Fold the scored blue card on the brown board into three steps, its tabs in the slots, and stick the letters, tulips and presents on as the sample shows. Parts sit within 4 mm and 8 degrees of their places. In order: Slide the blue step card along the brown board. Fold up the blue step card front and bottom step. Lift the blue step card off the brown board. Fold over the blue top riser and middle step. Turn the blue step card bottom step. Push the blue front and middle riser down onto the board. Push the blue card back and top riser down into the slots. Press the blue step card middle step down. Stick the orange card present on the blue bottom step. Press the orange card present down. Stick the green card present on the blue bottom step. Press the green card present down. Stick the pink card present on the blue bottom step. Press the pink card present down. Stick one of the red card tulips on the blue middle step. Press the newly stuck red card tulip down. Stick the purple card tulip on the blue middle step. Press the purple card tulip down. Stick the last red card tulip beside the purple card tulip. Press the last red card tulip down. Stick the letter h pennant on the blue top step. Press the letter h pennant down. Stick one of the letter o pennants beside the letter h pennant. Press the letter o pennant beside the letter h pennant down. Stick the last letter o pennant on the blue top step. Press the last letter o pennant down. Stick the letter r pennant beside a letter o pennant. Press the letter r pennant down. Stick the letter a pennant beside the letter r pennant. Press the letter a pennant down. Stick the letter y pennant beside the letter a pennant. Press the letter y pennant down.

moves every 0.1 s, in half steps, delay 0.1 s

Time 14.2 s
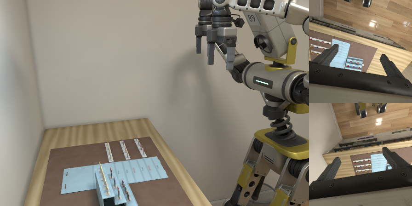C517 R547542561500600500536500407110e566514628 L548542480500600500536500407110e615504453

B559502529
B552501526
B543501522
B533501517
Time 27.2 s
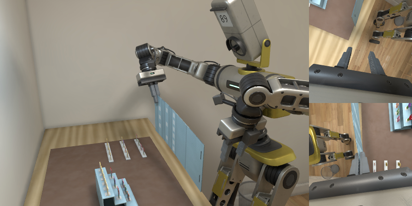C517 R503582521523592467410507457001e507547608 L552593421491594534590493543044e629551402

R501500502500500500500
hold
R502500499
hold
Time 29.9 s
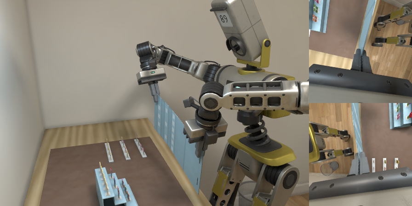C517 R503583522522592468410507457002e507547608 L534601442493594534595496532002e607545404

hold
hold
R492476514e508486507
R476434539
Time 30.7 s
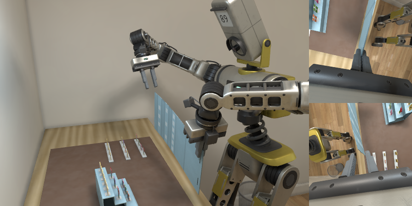C517 R495568533526588460404520480026e512546615 L534601442493593535595496532002e608545404

R471478509498578444503 L491518525534474508500
R476480497500576438500e506504510 L487520530545468511500
R480482488503572435500e507498508 L484522534553466517500
R484484479503568432500 L485522538555466520500
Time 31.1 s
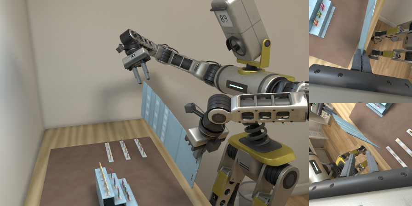C517 R488563535534574442425558531029e514547618 L531605447477580556587491549002e615555401

R487486473506564428500 L485522538558472523500
R490488465507562425500 L485522538559478524500
R495490457507556423500 L486522537559484524500
R499492453507552418500 L489520534558492523500
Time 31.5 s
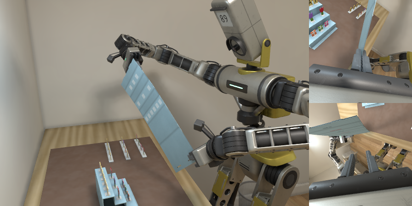C517 R486560528538557428486581557029e513548618 L528610456454545577579481559002e622568400

R499492448508548416503 L490520531556498519500
R500492443509542413500e489498483 L491518530553504517500e465564508
R503494439510536410500 L494516526547506515500e465558510
R505494438511532409500 L496512523541506512500e466552512
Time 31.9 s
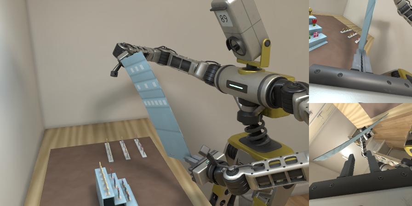C517 R486558517542536417554563555032e510549614 L526614462450505587582470549002e616582401

R505496435513526408500 L499508514529504507500
R507496434512522406500 L499504507514502504500
R506496433512516406500
R509496433511510405500
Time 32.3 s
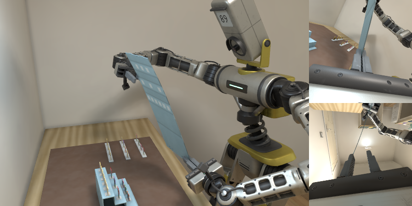C517 R487557502544514411589506545032e506550608 L526616465452487587585466541002e613587403

R505496447509506426500
R503498476503504464500
R500498496500502491500
hold
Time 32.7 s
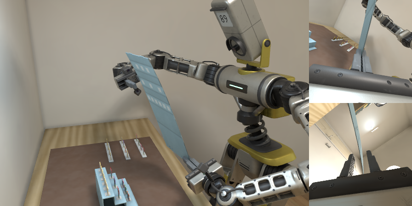C517 R488557494543500410584465541032e504552604 L526616465452487587585466541002e613587403

hold
hold
hold
R500498500
hold
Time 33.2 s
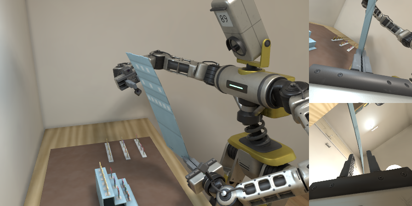C517 R488557494543500410585465541032e504552603 L526616465452487587585466541002e613587403

hold
hold
R522500453e491488471
R543500412
R538500424
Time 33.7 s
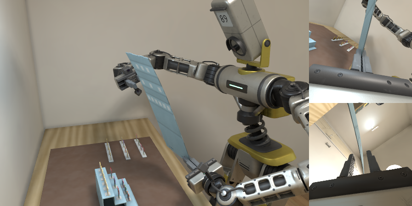C517 R491556487543500410585466541032e502550598 L526616465452487587585466541002e613587403

R517502465500500500468
hold
hold
hold
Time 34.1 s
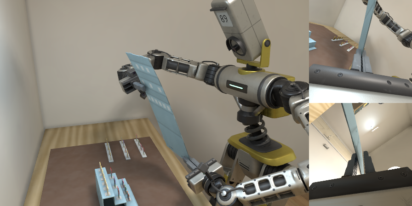C517 R495557480544500410585466541001e501550595 L526616465452487587585466541002e613587403

hold
hold
R510508506488500527500 L490510494508500486500
R521516509474500556500 L478520489514500472500
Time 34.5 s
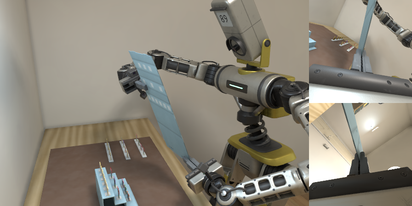C517 R495557480543500410587474542001e501551596 L525617464452487587583462540002e612587403

R526526513469500568500 L469518485516500466500
R527528512469500568500 L467510486516500466500
R527534512469498568500 L469500485517500468500
R526538511469498568500 L469492485517498468500
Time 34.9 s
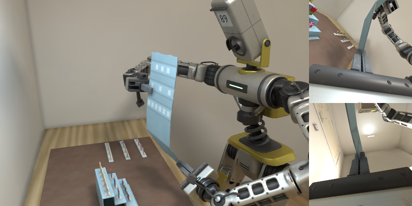C517 R501564483543499410584535540001e501559601 L518619461449490585569436534002e607588404

R525542511471500567500 L470484487517500468500
R522544511471500567500e505536518 L470476487517500468500
R519546510469500568500e505534513 L473468488517500468500
R516548507469500568500 L475462489517500468500
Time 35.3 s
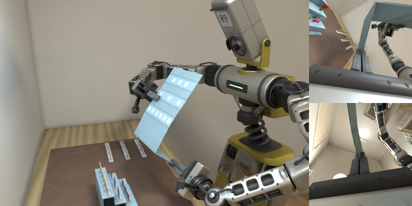C517 R506572485543499410560575528001e502568604 L512615458447492584553419526002e604584403

R515550506469500568500 L479456491517500468500e488468495
R512552505469500568500 L482452492517500468500e494460494
R509554504469500568500 L487446493517502468500
R505550502471500564500 L490448494516502471500
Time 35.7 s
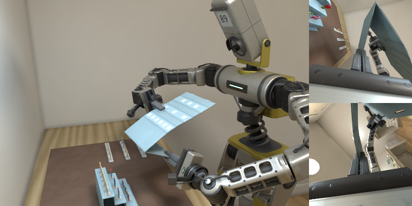C517 R508584487543499410510599504001e504578605 L508603456444496583528405514002e603576402

R503532501483500539500 L495466496510502481500
R500510500492500518500 L500492500503502496500
R495488498488500527500 L505518502494502517500
R489474497477500549500 L515536506484502534500
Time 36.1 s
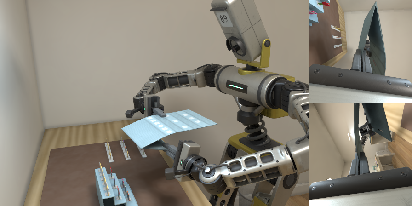C517 R508586486543500410491599495001e504582605 L508602456444496583528405514002e604575402

R483468494472500561500 L525536511481502540500
R476466490470502562500 L535526517479502544500
R474466489470502562500 L545506523478504547500
R476468490473502558500 L545492523480504543500e532504496
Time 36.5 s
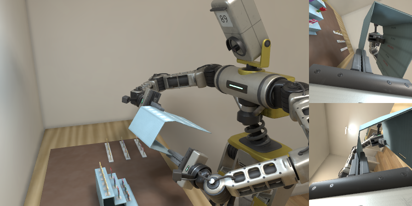C517 R505579485544499410449582474001e503583603 L514607459446492584554421527002e608581402

R485480494484502537500 L531492515488502527500e517498497
R495492498494502517500 L512498505495502512500
R501492502488502527500 L499504498498502508500
R505486504479500548500 L494506497495502512500
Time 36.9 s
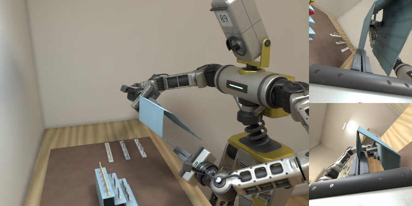C517 R503576484543500410428560465001e503583601 L517606461448489585566432532002e610580402

R505478504473500558500e501502502 L495510496493500513500
R504474503469500560500e500500500 L497512495492500511500
R501472502470500562500e500504496 L498510497492500511500
R498474501472500557500e499506494 L501510497495500512500
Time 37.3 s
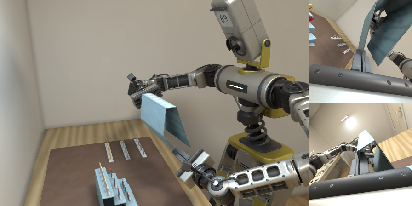C517 R504571484543500410412521458001e503584601 L516607461450488586572440534002e608582402

R498484501483500535500e500506496 L502508499497500506500
R504494503493500513500 L497502495496498505500
R529512516497498504500 L475496484488498523500
R555530529497500504500 L454488475478500547500
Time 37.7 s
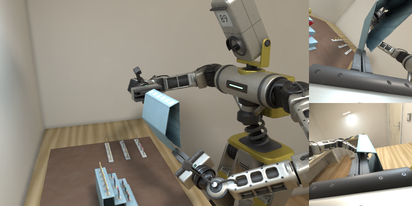C517 R508571486543500410410502457001e504586602 L513607459451487586580455539002e606584403

R564540533497500504500 L453466478473500558500
R559538532 L465450483472500557500
R537524518501498502500 L483462489484500537500
R513510507 L495486496495500512524
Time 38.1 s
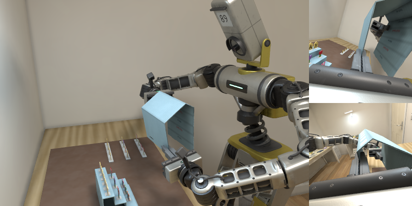C517 R518577491543499410410500457001e509589610 L507600456456486589590489543002e600584404

R501504502
L500500500500500500500
hold
L504500495
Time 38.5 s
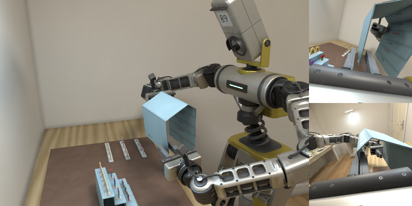C517 R518577491544500410410500456001e509589610 L507600456456486589590490543026e600584404

L528500464e525486491
L555498438496500500500
L581496464488500502497
L596496516481502503500
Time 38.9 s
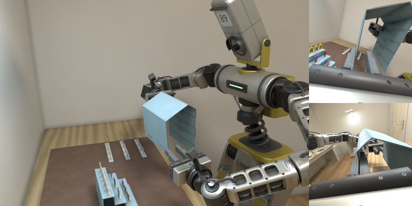C517 R518578491544500410410500456001e509588610 L518599448455490589589492544024e610580402

L591494553480502504500
L571494570481502503500
L524498585
L480500591497502502500e465504499
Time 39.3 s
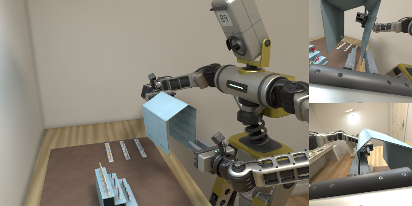C517 R518577491544500410410500456001e509588610 L532598462456500590590500544023e623577401

L472502568
L484500534500500500477
L497498511
hold
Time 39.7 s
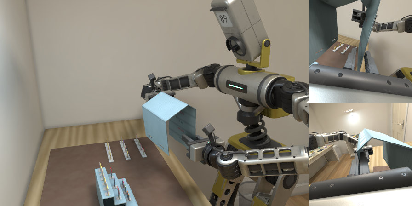C517 R518577491544500410410500456001e509589610 L528598472457500590590500543023e617578401

L497500499
hold
hold
hold
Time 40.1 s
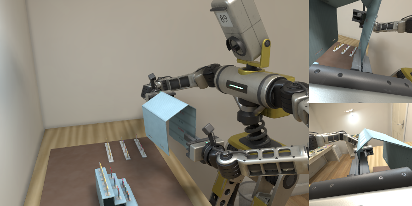C517 R518577491544500410410500456001e509589610 L527598471456500590590500544001e617578401

hold
R500500500500500500540
R500500500500500500540
R500500500500500500540
R500500500500500500538
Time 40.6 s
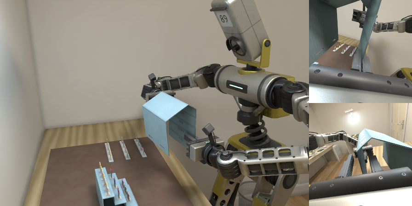C517 R518577491544500410410500456046e509589610 L527598471456500590590500544001e617578401

hold
hold
R501512497493500516500
R503530494481500540500
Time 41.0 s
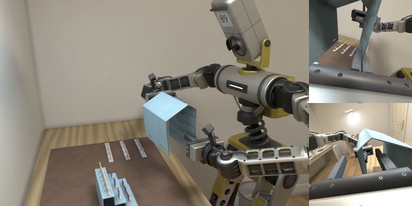C517 R518578491543500410410495457075e509589610 L527598471457500590590500543001e617578401

R506544490472500557500
R506548490469500563500e513542490
R506548490470500565500
R506548490470500565500
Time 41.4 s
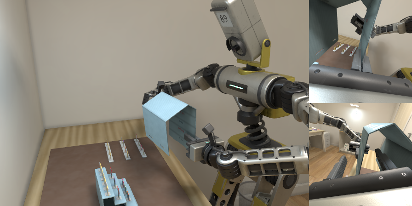C517 R519588489543500410423448463075e512598608 L527598471457500590590500543001e617578401

R506548490470500565500
R506548490470500565500
R502536492475500553500 L500500500505500488500
R503518496485500531500 L500500500515500469500
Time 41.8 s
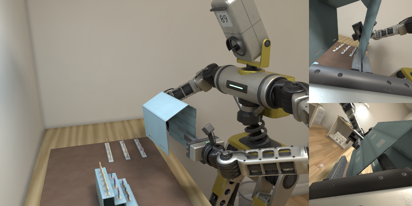C517 R520598487544500410457412480075e516608605 L527598471457500590590493543001e617578401

R502504499494500517503 L500500500520500454500
R500500500495500512500 L500500500525500450500
R500500500496500509500 L500500500525500450500
R501500502497500506497 L500500500524500448500
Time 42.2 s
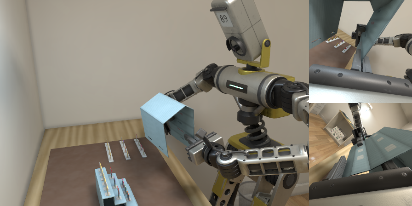C517 R520598487543500410463409482078e517609605 L527598471457500590582460540001e616576400

R501500502497500506491 L500500500525500447500e495484498
L500500500525500447500
R499502498497500504490 L500500500525500447500
R500502500498500501500 L500500500525500447500
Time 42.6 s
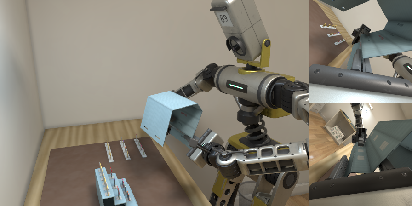C517 R520599487544500410465408483060e517610605 L527599471457500590557422527001e615573400

R497502504511506491490 L500500500521500459500
R492502511530518476490 L500500500511500478500
R486504517542528465493
R484504520546530463500e471400543
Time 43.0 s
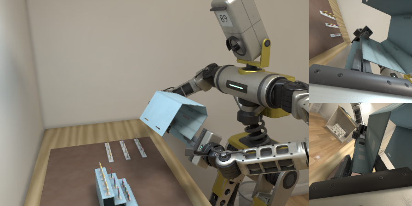C517 R519599489532514406445422470045e514600610 L527599472457500590545413522001e615573400

R484504520544528464500e472396532
R487504514529520477500e485434518 L503498496
R492502507511508491500
hold
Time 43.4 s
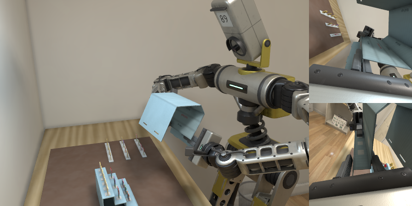C517 R518600491525526407432436464045e510587614 L527598472457500590545413522001e615573400

hold
R500500500500500500500 L500500500500500500500
hold
hold
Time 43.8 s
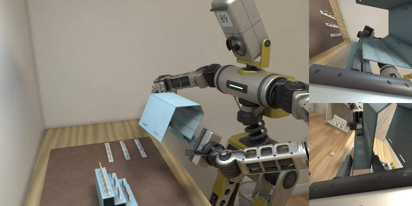C517 R518599491526526407432436463045e510587614 L527598472456500590544413522001e615573400

hold
hold
R494502506514512488500 L502500499
R491504512529520477500
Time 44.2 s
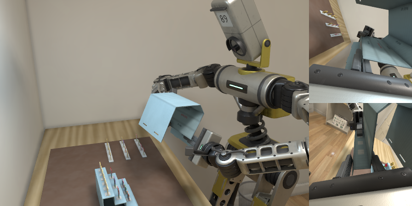C517 R517600491524529407429440463045e510585614 L527598472457501590545413522001e615573400

R490502510523516483500 L503500496501500502500
R494500506508508493460
R495500503502502499490
R497500502500500500490
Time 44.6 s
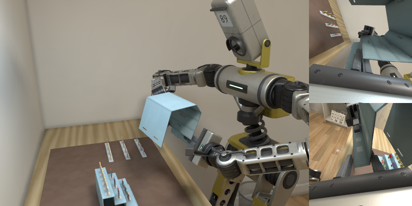C517 R516600492520537409422450462037e509580614 L527598472457500590545414522001e615573400

R498500501498500501490
R499500503498500501490
R499500503500500500490
L501500497
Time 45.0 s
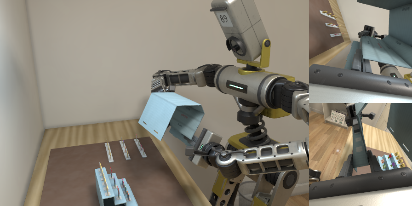C517 R516600492521537409422450462036e509580614 L527599472457500590545414522001e615573400

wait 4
L501500497502500499525
hold
hold
hold
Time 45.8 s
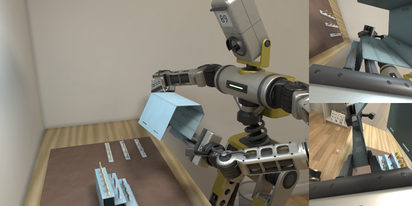C517 R516600493520537409422450462036e509580615 L527599471457500590545413521026e615573400

L511500475
L533500431
R496506497503500496500 L536500409488500502500
R487518493505500488500 L523504421467500507500
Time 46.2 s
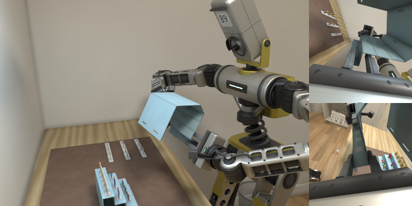C517 R516600493521537409422450462036e509580614 L532599462456500590545413522026e623571400

R482528492506500483500 L501504449451502511509
R482530492508500482500 L486500471440504515500
R484526493507500484500 L480496484434506521517
R484524493508502486500 L479494491432508522500e491464500
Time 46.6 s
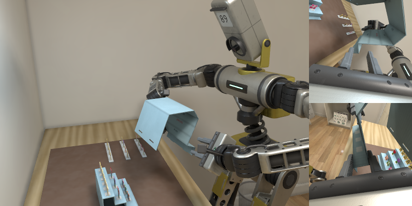C517 R512606491526539412416464459036e508583611 L531599452456534583555437555051e626566400

R484524493507502487500 L476494490432508522514e487462501
R485522494507500487500 L476492490435510522500e485462502
R485520494506500485500 L475494489435512522515e483460503
R487520493506500485500 L474494487435512522500
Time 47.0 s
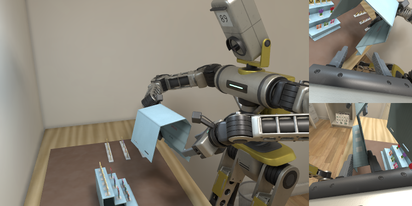C517 R510611489529541413413473458036e506586608 L527597450454561565565473571078e622557400

R487522493507500487500 L474494487435514522504
R487522493507500487500 L472496486435516522500
R484524493508500486500 L468498483435518522500
R483526494507500484500 L463502482435518522500
